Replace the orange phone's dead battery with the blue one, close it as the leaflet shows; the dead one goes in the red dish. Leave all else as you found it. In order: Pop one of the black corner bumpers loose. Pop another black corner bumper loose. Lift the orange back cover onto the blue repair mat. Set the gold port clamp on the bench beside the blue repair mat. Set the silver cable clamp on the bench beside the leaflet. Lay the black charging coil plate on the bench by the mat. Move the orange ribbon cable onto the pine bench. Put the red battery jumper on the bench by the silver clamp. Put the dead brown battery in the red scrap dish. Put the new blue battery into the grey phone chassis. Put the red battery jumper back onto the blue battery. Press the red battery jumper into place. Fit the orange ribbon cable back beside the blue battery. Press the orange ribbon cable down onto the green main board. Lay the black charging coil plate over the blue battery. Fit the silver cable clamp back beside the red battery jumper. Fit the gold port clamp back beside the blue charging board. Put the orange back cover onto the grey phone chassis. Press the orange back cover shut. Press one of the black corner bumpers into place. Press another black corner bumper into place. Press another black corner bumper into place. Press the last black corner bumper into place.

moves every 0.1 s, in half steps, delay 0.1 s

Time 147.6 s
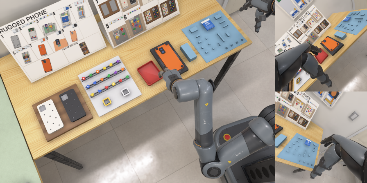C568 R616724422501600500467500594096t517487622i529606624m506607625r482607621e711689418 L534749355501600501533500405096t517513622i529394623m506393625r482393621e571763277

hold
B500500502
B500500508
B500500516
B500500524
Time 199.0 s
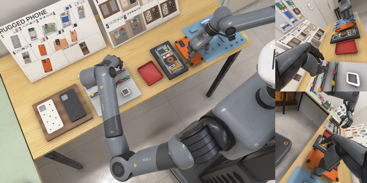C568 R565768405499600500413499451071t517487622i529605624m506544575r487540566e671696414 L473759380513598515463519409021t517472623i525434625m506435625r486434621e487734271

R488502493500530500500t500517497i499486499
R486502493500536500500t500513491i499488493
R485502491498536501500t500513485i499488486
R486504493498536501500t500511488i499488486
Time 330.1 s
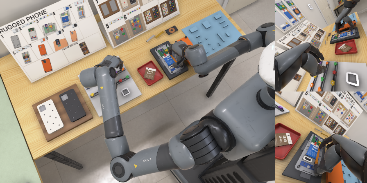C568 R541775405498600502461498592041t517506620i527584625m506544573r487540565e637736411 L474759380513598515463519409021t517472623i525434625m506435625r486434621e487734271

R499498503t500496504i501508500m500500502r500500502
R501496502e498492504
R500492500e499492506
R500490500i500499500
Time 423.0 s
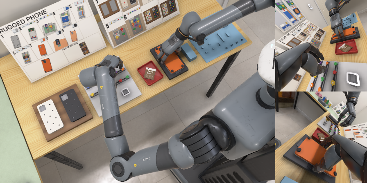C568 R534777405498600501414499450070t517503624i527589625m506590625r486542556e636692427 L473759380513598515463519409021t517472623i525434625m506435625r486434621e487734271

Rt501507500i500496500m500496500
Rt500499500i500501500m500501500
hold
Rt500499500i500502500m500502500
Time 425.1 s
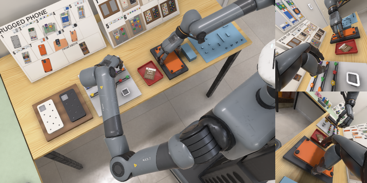C568 R534773406498600501414499450088t517495624i528599625m506599625r487540566e636690427 L473759380513598515463519409021t517472623i525434625m506435625r486434621e487734271

hold
R499492498492500510500
R495484496488500518500
R473486484489498517500
R451492472492498510500
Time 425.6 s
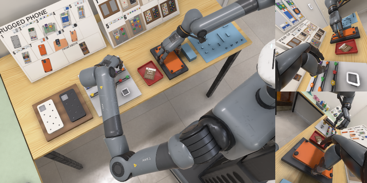C568 R532771405490599495414489450088t517495624i528599625m506599625r487540566e638692427 L474759380513598515463519409021t517472623i525434625m506435625r486434621e487734271

R452502474
R466508481
R485512491501500502500e481504500
R497512499e493502500
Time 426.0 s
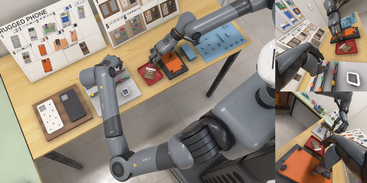C568 R524772400488599492415486449088t517495624i528599625m506599625r487540566e632695427 L473759380513598515463519409021t517472623i525434625m506435625r486434621e487734271

R503512501e497506499
R503518501e497508499
R503524501
R504526502
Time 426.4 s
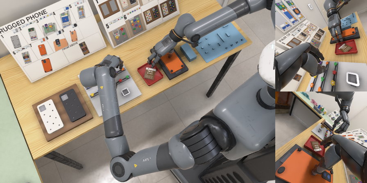C568 R523773399487599494415486449089t516493623i528599625m506599625r487540566e630695427 L474759380513598515463519409021t517472623i525434625m506435625r486434621e487734271

R505526504t501502500
hold
R507524503t501503500
hold
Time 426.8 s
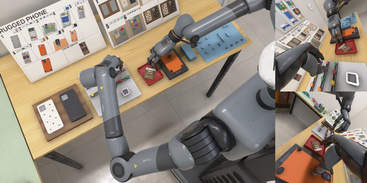C568 R523773399489599495415488449089t517493623i528599625m506599625r487540566e629694427 L474759380513598515463519409021t517472623i525434625m506435625r486434621e487734271

hold
Rt500503501
hold
R506518501t500504501
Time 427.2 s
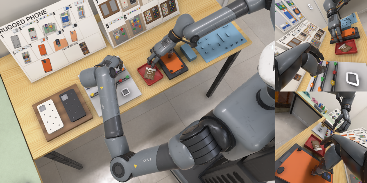C568 R523773400489599495415488449089t517494623i528599625m506599625r487540566e629694427 L474759380513598515463519409021t517472623i525434625m506435625r486434621e487734271

R506512501
R504506502
R503498501t501503501
R502488506
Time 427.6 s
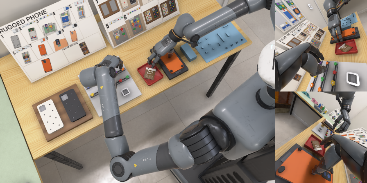C568 R523773400489599494415487449086t517496624i528599625m506599625r487540566e630694427 L474759380513598515463519409021t517472623i525434625m506435625r486434621e487734271

R497474514
R490474540t500498500
R484480570
R480486587
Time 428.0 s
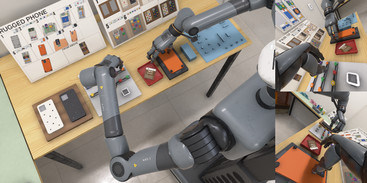C568 R521768409487599493415485449087t517496624i528599625m506599625r487540566e631694427 L474759380513598515463519409021t517472623i525434625m506435625r486434621e487734271

R478488591
R486490562e480510499
R495496522e488496500
R499498503500500500500
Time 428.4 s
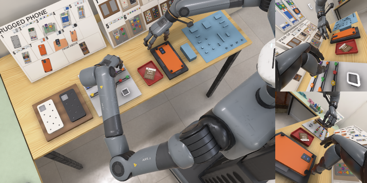C568 R518766422487599493415485449087t517495624i528599625m506599625r487540566e628696427 L473759381513598515463519409021t517472623i525434625m506435625r486434621e487734271

hold
R500500500
hold
hold
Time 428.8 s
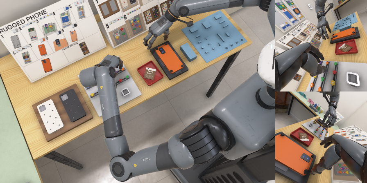C568 R518766422487599492415485449087t517495624i528599625m506599625r487540566e628696427 L473759380513598515463519409021t517472623i525434625m506435625r486434621e487734271

R509518492
R517536482
R513532487
R505518497
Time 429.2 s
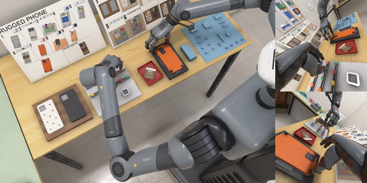C568 R520771419487599492415485449087t517495624i528599625m506599625r487540566e629698427 L473759380513598515463519409021t517472623i525434625m506435625r486434621e487734271

R500514500
R500520500t499500499
R503524501
R503526501
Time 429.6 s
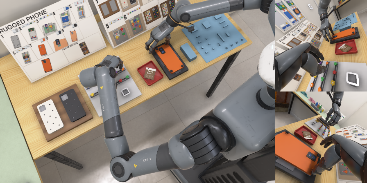C568 R520772419487599493415486449089t517494623i528599625m506599625r487540566e629699427 L474759380513598515463519409021t517472623i525434625m506435625r486434621e487734271

R503524501497500502500
Rt500501501
hold
Rt500502501
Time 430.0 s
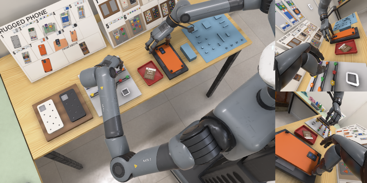C568 R520772419488599494415487450089t517494623i528599625m506599625r487540566e628699427 L474759380513598515463519409021t517472623i525434625m506435625r486434621e487734271

hold
hold
R503518501t500502501
R500510500
R495504496t500502501
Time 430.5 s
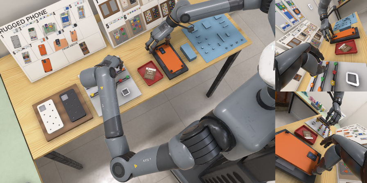C568 R520772419488599494415487449088t517494624i528599625m506599625r487540566e628698427 L474759380513598515463519409021t517472623i525434625m506435625r486434621e487734271

R486500490
R463494476
R442492466t500505501e455498496
R446496469t500503500
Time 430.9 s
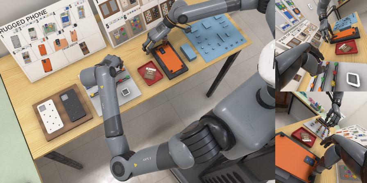C568 R513771415487599492415485449087t517496624i528599625m506599625r487540566e622699427 L474759381513598515463519409021t517472623i525434625m506435625r486434621e487734271

R463500476t500500499
R485508488t500498499
R496510498
R500514500t500499500
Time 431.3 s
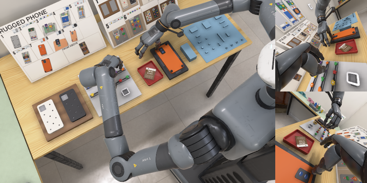C568 R508771412487599492415485449088t517495623i528599625m506599625r487540566e618699426 L474759380513598515463519409021t517472623i525434625m506435625r486434621e487734271

R500518500
R503522501
R503526501
hold
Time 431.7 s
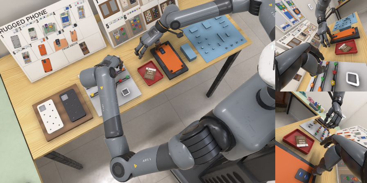C568 R507772412487599493415486449090t516493623i528599625m506599625r487540566e617700426 L474759380513598515463519409021t517472623i525434625m506435625r486434621e487734271

Rt501502501
hold
R504524502497500502500t501503501
hold
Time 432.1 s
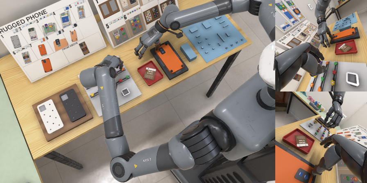C568 R507772412488599494415487450089t517494623i528599625m506599625r487540566e616699426 L474759380513598515463519409021t517472623i525434625m506435625r486434621e487734271

hold
R504516499
R505510497
R510504486t500502501
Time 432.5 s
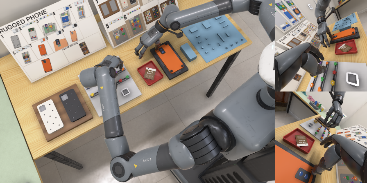C568 R508772412488599494415487450088t516495624i528599625m506599625r487540566e617699426 L474759380513598515463519409021t517472623i525434625m506435625r486434621e487734271

R517498467
R529496438e520478506
R537494418t503502500
R540490412498500501500t501499499
